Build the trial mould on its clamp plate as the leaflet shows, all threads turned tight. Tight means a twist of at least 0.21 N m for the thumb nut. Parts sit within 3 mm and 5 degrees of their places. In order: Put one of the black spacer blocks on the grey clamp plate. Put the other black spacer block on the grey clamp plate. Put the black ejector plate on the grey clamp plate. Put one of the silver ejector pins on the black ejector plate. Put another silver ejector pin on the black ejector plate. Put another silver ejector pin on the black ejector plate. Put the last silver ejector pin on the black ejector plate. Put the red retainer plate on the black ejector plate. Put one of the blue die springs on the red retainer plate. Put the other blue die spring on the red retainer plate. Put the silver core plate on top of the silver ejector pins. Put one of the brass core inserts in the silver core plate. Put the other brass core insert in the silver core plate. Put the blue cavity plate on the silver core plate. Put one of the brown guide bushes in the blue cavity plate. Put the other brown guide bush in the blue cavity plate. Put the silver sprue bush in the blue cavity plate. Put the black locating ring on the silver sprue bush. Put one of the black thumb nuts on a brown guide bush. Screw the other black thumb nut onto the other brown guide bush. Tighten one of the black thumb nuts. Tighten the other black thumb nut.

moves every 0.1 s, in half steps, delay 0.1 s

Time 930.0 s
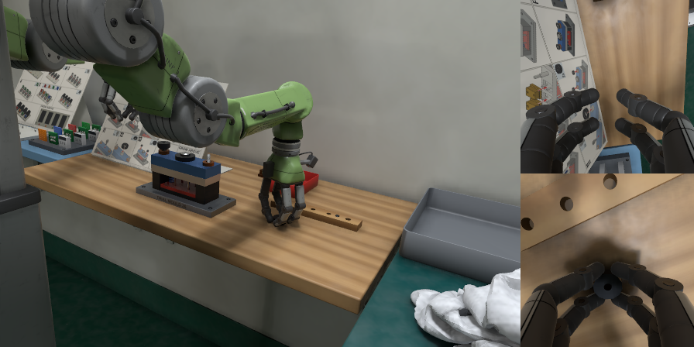C519 R517594454500600500559500420005t519490646i518512646m482511646r482490646e475525390 L407556526499600500432499426018t519517647i518483647m482483647r482517647e390510453

Ri500488495
R498494499
R498476499
R494454501
R475436509500494500500 Le500508500
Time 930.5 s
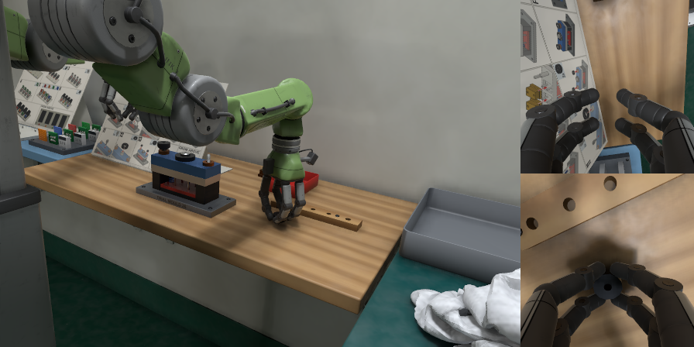C519 R517590454500600500559500420004t519491646i518511646m482511646r482490646e474525390 L407556526499600500432499426018t519517647i518483647m482483647r482517647e390510453

R454428517500488500500
R437430525500478500500
R429434529500468500500
R425438530500462503500
R423440531500460503500
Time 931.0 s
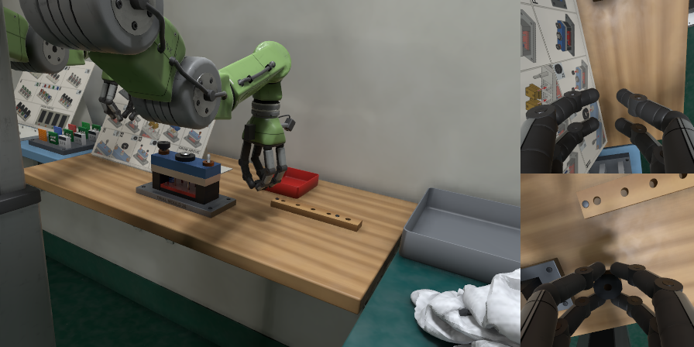C519 R503573460501600500573499432004t519491646i518511646m482511646r482490646e473519389 L407556526499600500432499426018t519517647i518483647m482483647r482517647e390511454

R424442529499460502500
R424442529499460502500
R424444532500460503500
R425448530502462501500
R435464525502474501500
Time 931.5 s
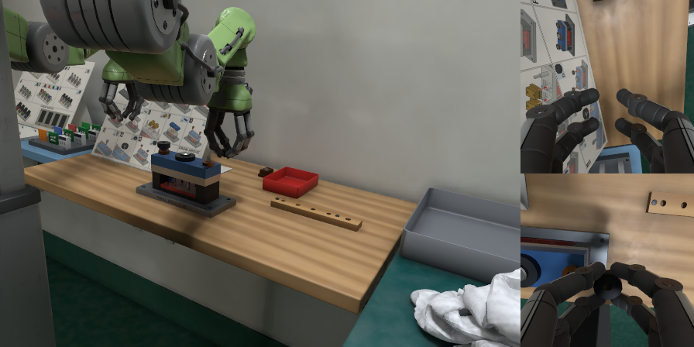C519 R484559468500600500592500461004t519491646i518511646m482511646r482490646e471512393 L407556526499600500432499426018t519517647i518483647m482483647r482517647e390511454

R447484519500488503500
R469510511499496502500
R486528505
R498524499
R501510498502500501500
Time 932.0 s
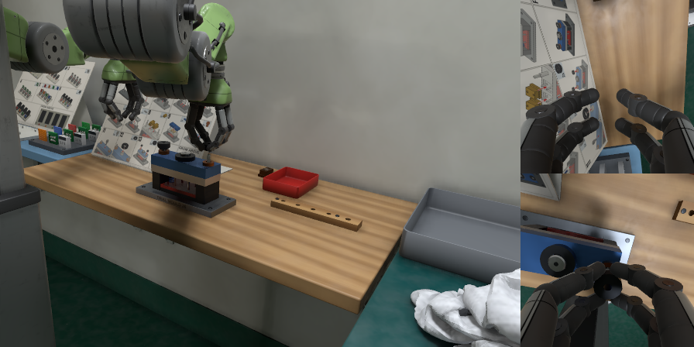C519 R474559472500600499595500470004t519491646i518511646m482511646r482490646e470511397 L407556527499600500432499426018t519517647i518483647m482483647r482517647e390511454

hold
R500498497
R500498497
R500502497
R498506496
R498508496e500516500 Le500498500
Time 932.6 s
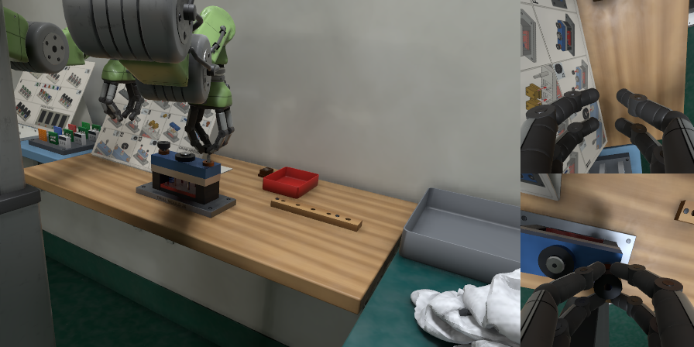C519 R474560472499600500595501470004t519491646i518511646m482511646r482490646e470512396 L407556526499600500432499426018t519517647i518483647m482483647r482517647e390511454

R500508497e500518500 Le500496500
R500510497
R500510497
R500512497
R501510498
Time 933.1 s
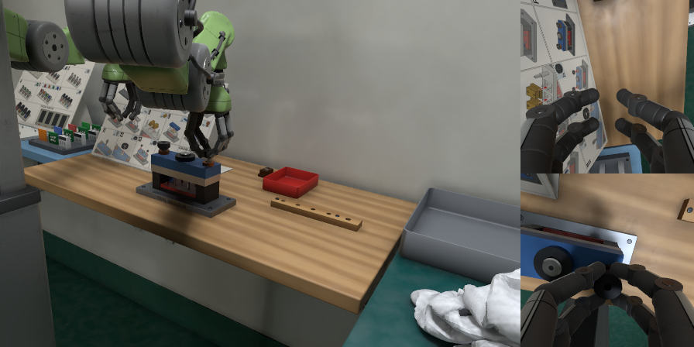C519 R474563472499600500595501470004t519491646i518511646m482511646r482490646e470515396 L407556527499600500432500426018t519517647i518483647m482483647r482517647e390510453

R500508497
R500504497
Rt499507497i501488495m501489496r501513494
hold
L502498497501498498500
L515498497501484498500
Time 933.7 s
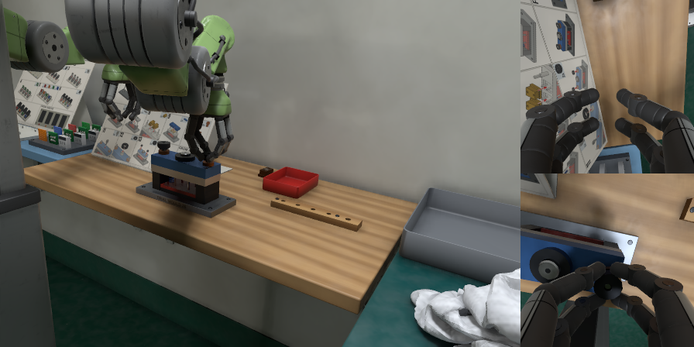C519 R474564472499600500595501470004t519491646i518511646m482511646r482491646e470516396 L407556526499600500433500426018t519517647i518483647m482483647r482517647e390510453

R500500497 L529498492500470500500
L537496491500462500500
L540496491500460500500
Ri501488495m501489495r501512494 L540496491500458500500
Rt499507497i501488495m501489495r501512494 L539496490500458500500
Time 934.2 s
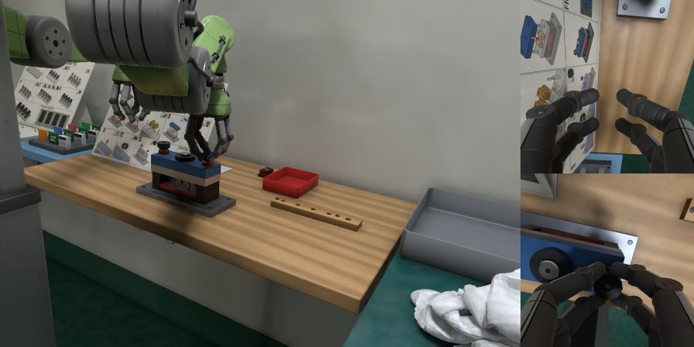C519 R474564472499600500595501470004t519491646i518511646m482511646r482491646e470516396 L415556525499600500456500410018t519517647i518483647m482483647r482517647e391508453

Ri501488495m501489495r501512494 L537496488500458500500
Ri501488495m501489496r501512495 L538496487501460498500
Ri501488495m501489496r501512495 L537496486501460498500
Ri501488495m501489496r501512495 L534496483500460500500
Ri501488495m501489495r501512494 L531496483500464500500
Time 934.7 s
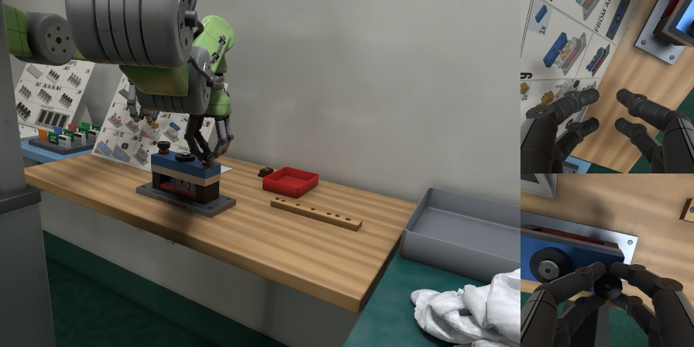C519 R474564472499600500595501470004t519491646i518511646m482511646r482491646e470516396 L425555522500600500491500400018t519517647i518483647m482483647r482517647e394507453

Ri501488495m501489495r501512494 L528496484500468500500
Ri501488495m501489495r501512494 L525496481501468498500
Ri501488495m501489496r501512495 L527496478501466498500
Ri501488495m501489496r501512495 L528496474500462500500
Ri501488495m501489496r501512495 L528496471500460500500
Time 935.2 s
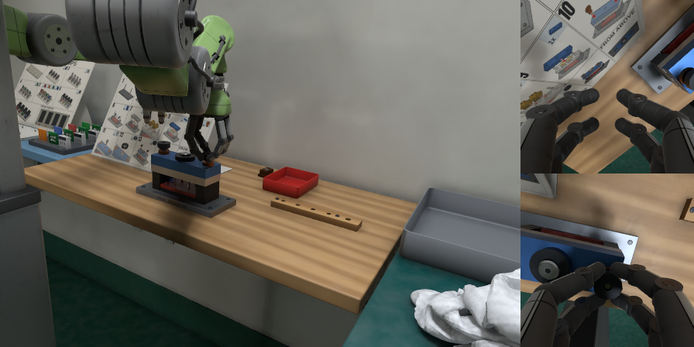C519 R474564472499600500595501470004t519491646i518511646m482511646r482491646e470516396 L432554518500600500522500402018t519517647i518483647m482483647r482517647e395507452

Ri501488495m501489496r501512495 L526496470500458500500
Ri501488495m501489496r501512495 L525496469498460499500
Ri501488495m501489496r501512495 L519498469498466499500
Ri501488495m501489495r501513494 L514498473500470500500
Ri501488495m501489495r501513494 L513496470500468500500
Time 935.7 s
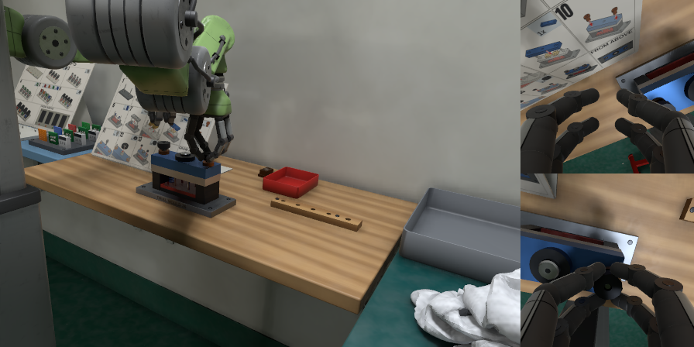C519 R474564472499600500595501470004t519491646i518511646m482511646r482491646e470516396 L438554511500600500553500415018t519517647i518483647m482483647r482517647e396508449

Ri501488495m501489495r501512494 L514496465500462500500
Ri501488495m501489496r501512495 L515498461500460500500
Ri501488495m501489496r501512495 L512498461500460500500
Ri501488495m501489496r501512495 L511496460500460500500
Ri501488495m501489496r501512495 L508496461500460500500
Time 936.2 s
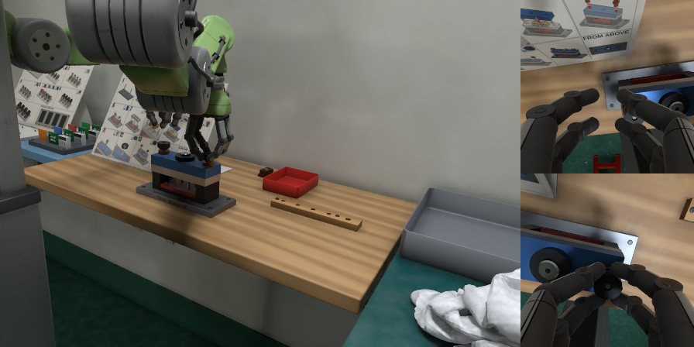C519 R474564472499600500595501470004t519491646i518511646m482511646r482491646e470516396 L442553502500600500578500438018t519517647i518483647m482483647r482517647e395509445

Ri501488495m501489496r501512495 L506498467498464499500
Ri501488495m501489495r501512494 L505500471498470499500
Ri501488495m501489495r501512494 L503502470500472500500
Ri501488495m501489495r501512494 L504504475500478500500
Ri501488495m502489496r501512495 L501504486
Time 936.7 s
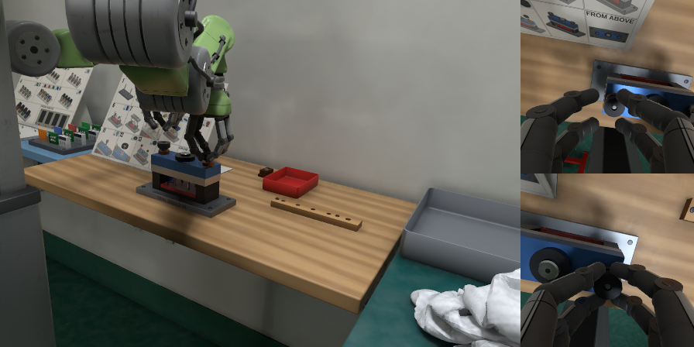C519 R474564472499600500595501470004t519491646i518511646m482511646r482491646e470516396 L444554494500600500593500463018t519517647i518483647m482483647r482517647e392511441

Ri502488495m502489496r502512495
Ri502488495m502489496r502512495 L498500499500500500500
Ri502488495m502489496r502512495
Ri502488495m502489495r502512495 L500500497
Ri502488495m502489495r502512495 L502504491500502500500
Ri502488495m502489495r502512495 L502512484500504500500
Ri502488495m502489496r502512495 L502520481501506498500
